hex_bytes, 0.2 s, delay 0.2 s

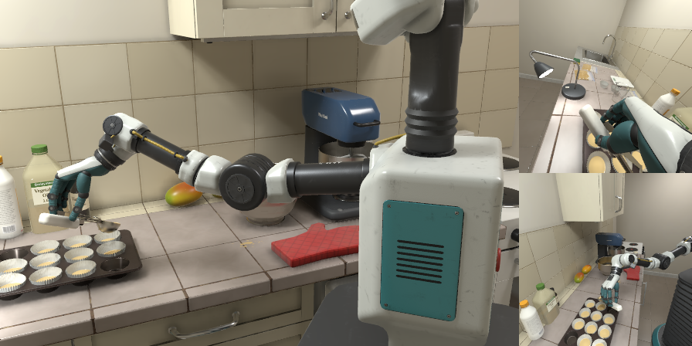R -433 424 1031, -20 93 -31, -98 -18 9, 26, tips 16 33 126, 22 75 129, 2 74 130, -14 74 124, -28 75 110. Camera 615, -1 31 95, 100 2 0

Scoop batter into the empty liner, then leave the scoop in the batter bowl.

62772675283F6EF9F6E34800800800800800800800800800800800800800800800
